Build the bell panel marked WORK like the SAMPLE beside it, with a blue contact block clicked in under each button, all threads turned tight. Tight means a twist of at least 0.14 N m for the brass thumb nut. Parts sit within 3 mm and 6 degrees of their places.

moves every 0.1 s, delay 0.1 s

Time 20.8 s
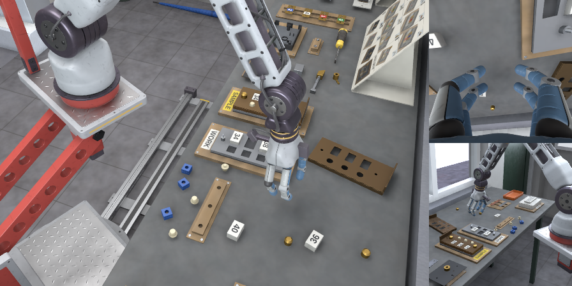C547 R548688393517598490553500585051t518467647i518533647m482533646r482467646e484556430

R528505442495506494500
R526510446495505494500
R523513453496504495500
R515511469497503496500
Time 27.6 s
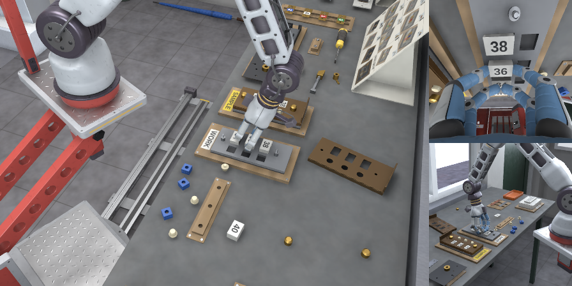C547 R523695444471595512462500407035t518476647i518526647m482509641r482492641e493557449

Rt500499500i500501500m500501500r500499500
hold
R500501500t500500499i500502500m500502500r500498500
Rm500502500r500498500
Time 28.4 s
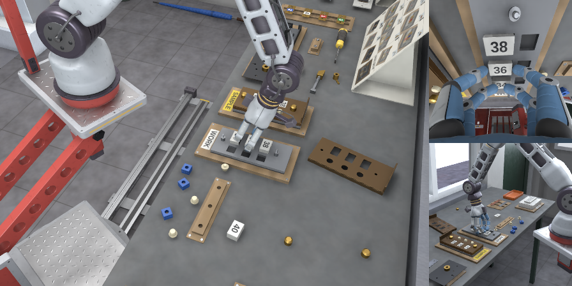C547 R523695444471595512462500407048t518468647i518533646m482519643r482481643e493557449

R497493498500498500500t500505500i500493500
R493486494500495500500i500489500
R480479485500487500500t500505500i500495500
R468477476500479500500i500495500
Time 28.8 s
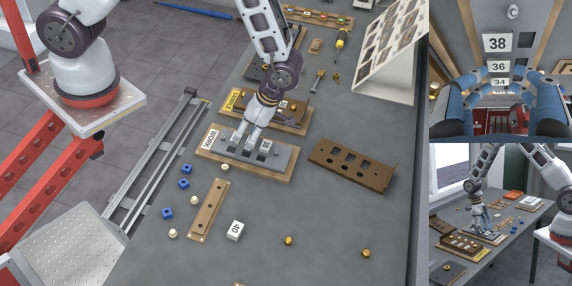C547 R521692442471595510467500405039t518472647i518527646m482524646r482475646e489552449

R459481469500474500500t500503499i500497499m500495499r500505499
R456490467500471500500t500506498i500490497m500490497r500511497
R454496466499470500500t500501500i500499500m500499500r500501500
R454500465499469500500m500504501r500496501
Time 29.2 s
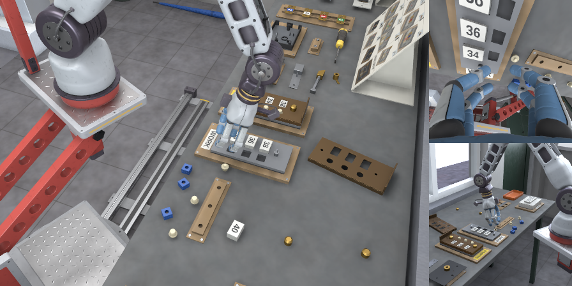C547 R507686431470595501499501400030t518477646i518523645m482520645r482480645e480546447

R454505465499469501500
R456511466499470501500
R460517470500473500500
R467518475500477500500
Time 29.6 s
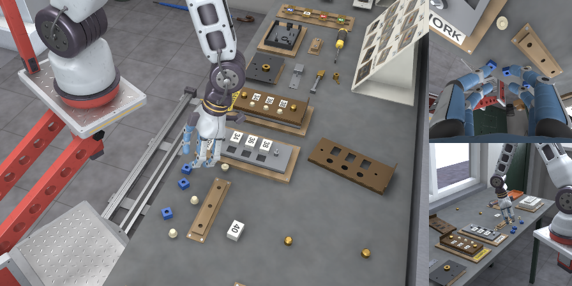C547 R486688414473595486546500411031t518477646i518523646m482523646r482476646e471542438

R479514485500486500500
R491509493499494500500
R498505498499498500500
hold
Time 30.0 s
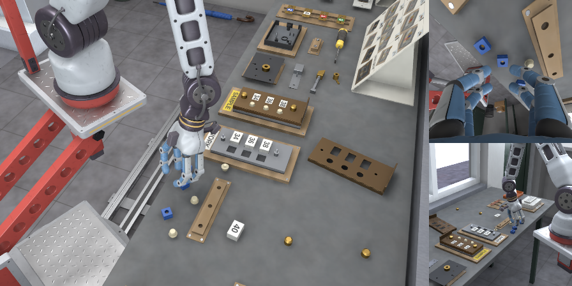C547 R479693408476595482560500420031t518477646i518523646m482523646r482476646e471544434

R500501500
hold
hold
hold
R500504498
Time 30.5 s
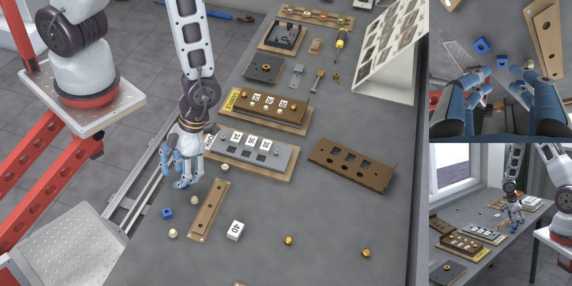C547 R479694408476595481561500421031t518477646i518523646m482523646r482476646e472544434

R500508497
R500512497
R500513498t500501500i500499500m500499500r500501500
R500512499t500504500i500496500m500495500r500505500
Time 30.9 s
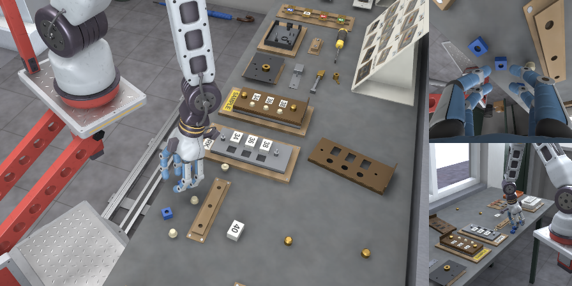C547 R479698407476595481561500421031t518477646i518523646m482523646r482476646e475548431

R500508499t500508500i500492500m500492500r500508500
Rt500510500i500490500m500490500r500510500
R500501500t500503499i500495499m500495499r500505499
Rt500505497i500490496m500491496r500509496
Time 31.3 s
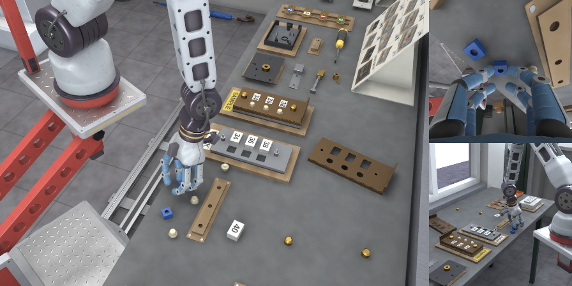C547 R479700407476595481561500421019t518483647i518518647m482514646r482485646e476549430

Rt500509495i500484493m500488494r500513494
Rt500510496m500489495
Rt500511496m500492497
hold
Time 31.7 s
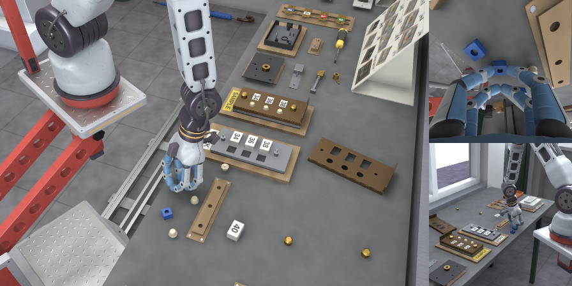C547 R479700407476595481561500421017t518483646i518516646m482506642r482494642e476549430

hold
R506492505500497500500
R514483511500493500500
R525473519500488500500
R532469525500485500500
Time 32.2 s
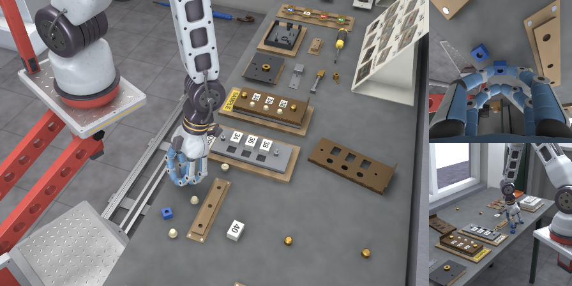C547 R484694411478595479568500426017t518484646i518516646m482506642r482494642e475545437

R537471529500483500500
R538480530500482500500
R538493531500482500500
R537505530500483500500
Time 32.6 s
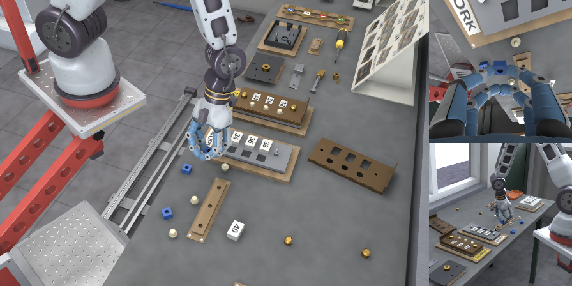C547 R499686423483595474584500446017t518484646i518516646m482506642r482494642e474540451

R534514527501484500500
R528517522501487500500
R517514514500492500500
R508509507500496500500
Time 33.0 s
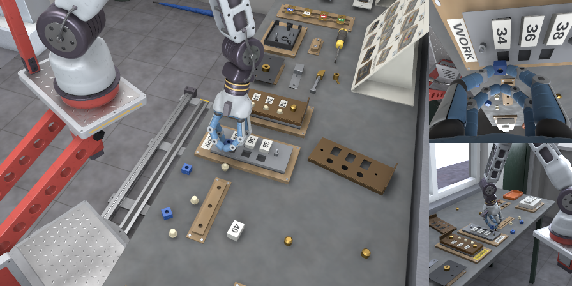C547 R510691432488595472592500461017t518484646i518516646m482506642r482494642e481544456

R502505502
R501503500
hold
hold
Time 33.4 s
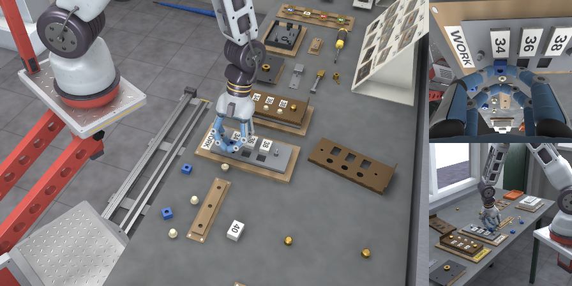C547 R512693433488595471593500463017t518484646i518516646m482506642r482494642e484547457

hold
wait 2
R501501500495500505500
R501502500491500509500
R502504501492500508500
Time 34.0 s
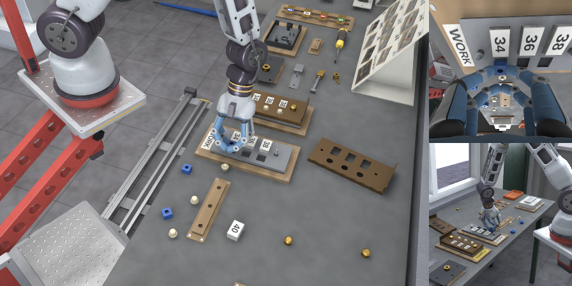C547 R512693433483592466593504463017t518484646i518516646m482506642r482494642e487549459

R501504500
R502503500
R502501500
R501502500503500497500
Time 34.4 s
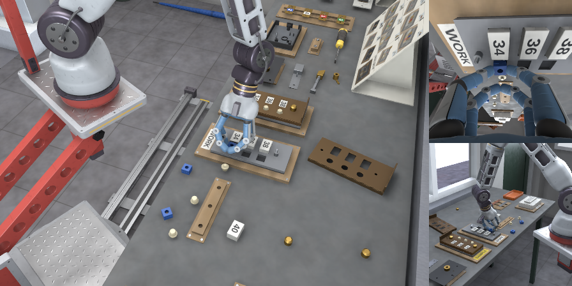C547 R512694433480591463593505462017t518484646i518516646m482506642r482494642e489551460

R498502499506500494500
R497501497507500493500
R497501498506499494500
hold
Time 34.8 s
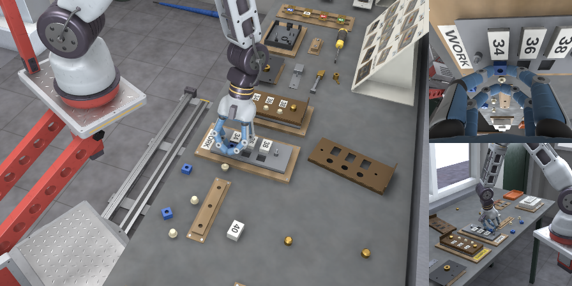C547 R512695432486594470593501463017t518484646i518516646m482506642r482494642e487549458

R499500500501500499500
hold
hold
hold
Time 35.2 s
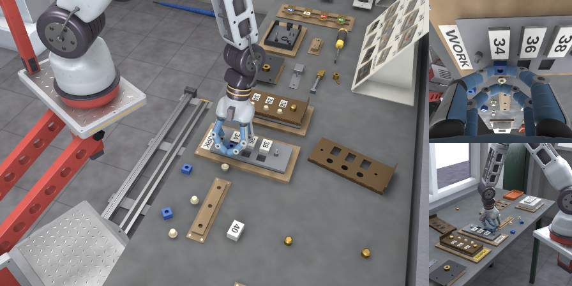C547 R512695432488595471593500463017t518484646i518516646m482506642r482494642e485548456

R500501500t500508498i500488496m500497499r500504499
Rt500503499i500496499m500499500r500501500
R500501500t500500499i500501500m500501500r500499500
Rt500499500
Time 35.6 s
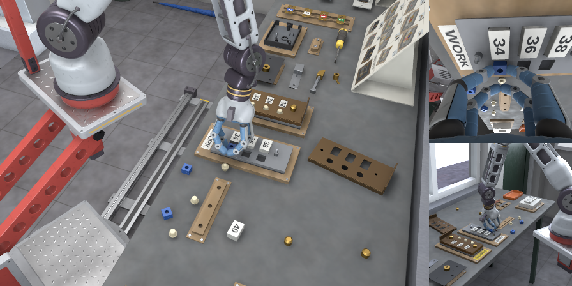C547 R512695432488595471593500463018t518483646i518517646m482506643r482493643e486548456

Rt500499500i500501500
Rt500499500i500501500m500501500r500499500
Rt500498500i500503500m500503500r500497500
Rt500498500
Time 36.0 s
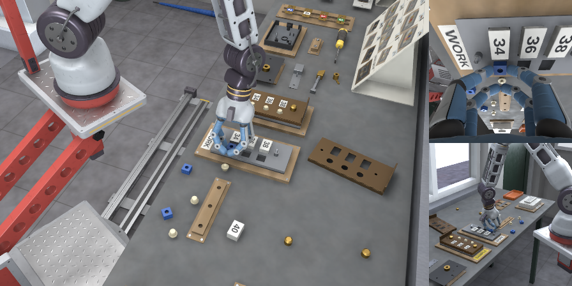C547 R512695432488595471593500463022t518481646i518519646m482508643r482491643e486548456

Ri500503500
R499499499
R497494496501498499500
R492488489502495499500m500504501r500496501
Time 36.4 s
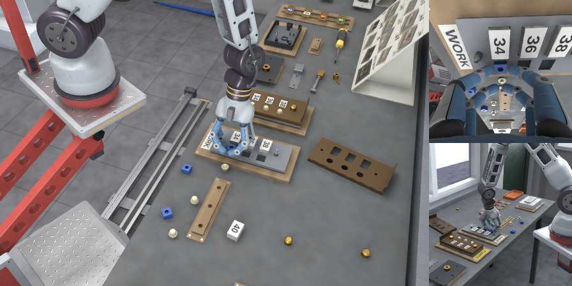C547 R511695432489595472593500464026t518479646i518521646m482510643r482489643e485547456

R482482475504490498500m500508502r500493502
R472483463506485498500t500498500i500501500m500511503r500490503
R466488454507481498500t500497501i500502501m500510503r500491503
R466495454507480499500r500493502
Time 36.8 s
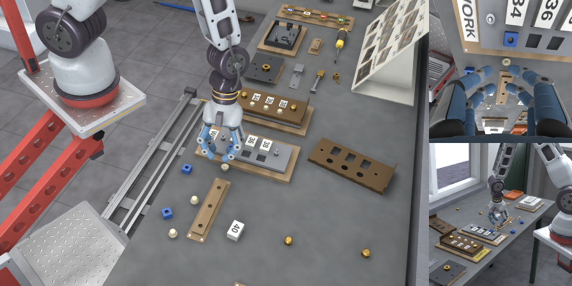C547 R502689418496597478598500483028t518478646i518522646m482520645r482480646e472540446

R469498458507482499500m500504501
R473499464506484500500t500499500i500501500
R476501466505485500500
R476503466505485501500
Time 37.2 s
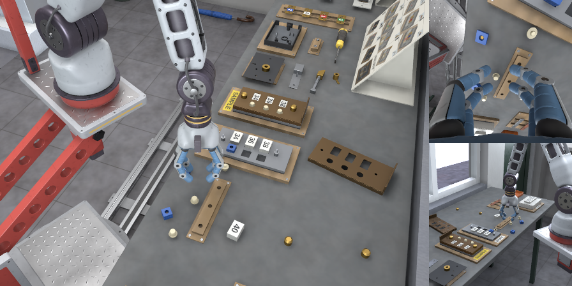C547 R490689403501599487600500506032t518476647i518524647m482523646r482477646e462539433

R475505466505485501500
R475506466505484501500
R473510465506483502500
R473513465506483503500
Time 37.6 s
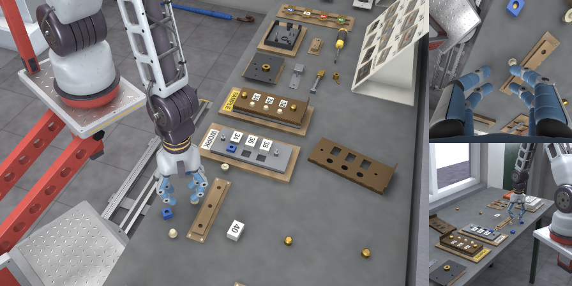C547 R482691391502600495597499524032t518476647i518524647m482524646r482477646e457541424

R481512475504488502500
R491508488
R497505497500498500500
R499502499
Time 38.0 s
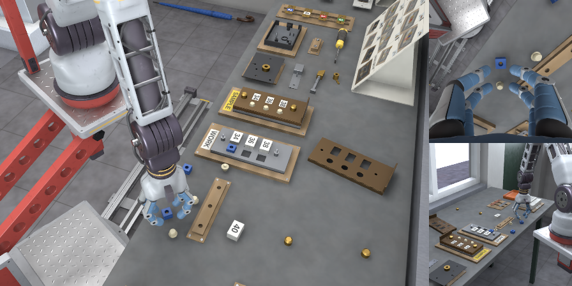C547 R475695383500600500593500537032t518476647i518524647m482524646r482477646e454546413

R500501500
hold
hold
hold
R501504501
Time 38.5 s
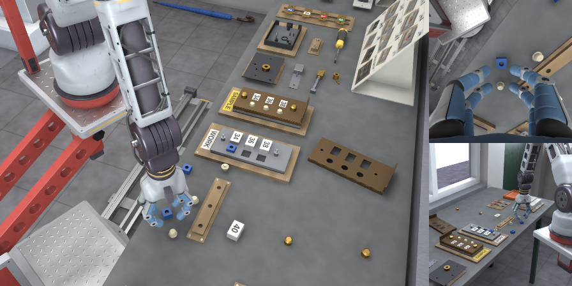C547 R475695382500600500593500538032t518476647i518524647m482524646r482477646e454546413

R501509503
R501513503500499501500
R500513502t500502500i500498500m500499500r500501500
R501511501t500506500i500495500m500495500r500505500
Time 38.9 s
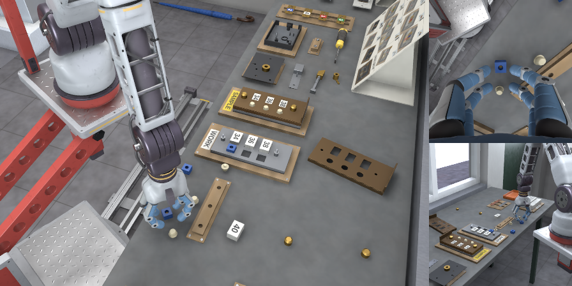C547 R475700383500600500592500538031t518476647i518524647m482524646r482477646e457549410

R500508501t500509500i500491500m500492500r500508500
R500504500t500505500i500495500m500490500r500510500
Rt500505500i500495500m500495500r500505500
Rt500500499i500500499m500496500r500504500
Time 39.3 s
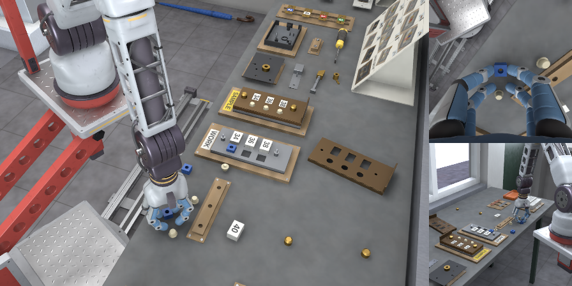C547 R475702384500600500592500538020t518483647i518518647m482516646r482485647e458551409

Rt500505498i500493497m500496498r500504498
Rt500509497i500486495m500490496r500510496
Rt500513495i500482493m500487493r500514493
Rm500490495r500511495
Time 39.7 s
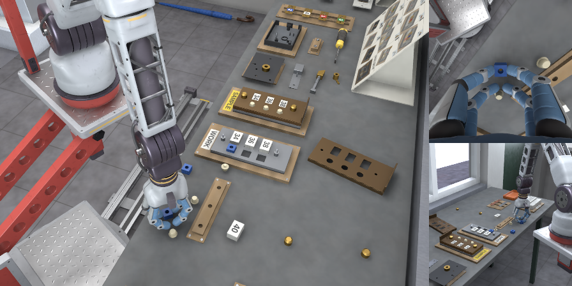C547 R475702383500600500592500538017t518484647i518517646m482507643r482494643e458551409

Rt500513495i500482494m500493497
R501499501500501500500
R508493508500504500500
R518485516500508500500
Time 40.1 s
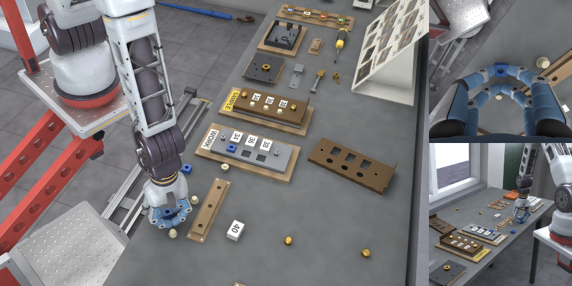C547 R476701384500600500593500537017t518485646i518517647m482506643r482494643e458551409

R529476526500513499500
R537472534500517499500
R542476539500520500500
R543484540501521500500
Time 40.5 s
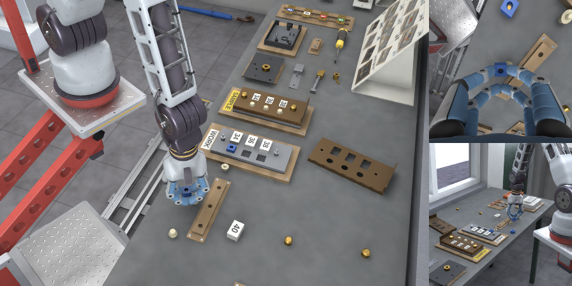C547 R490691398500600499599500515017t518485646i518517647m482506643r482494643e462543425

R542492540501521500500
R542498540501520499500
R543503540501520499500
R542505540501520499500
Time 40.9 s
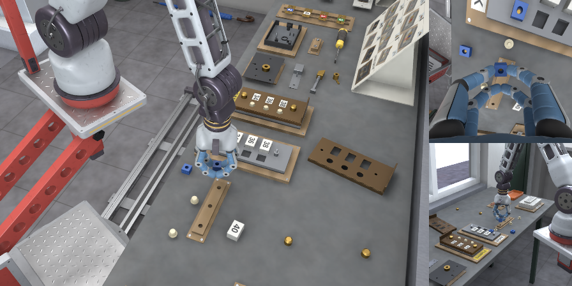C547 R507689414500600500599500486017t518485646i518517647m482506643r482494643e471543436

R539509537501519500500
R533511532500516500500
R521510521500511499500
R510507510
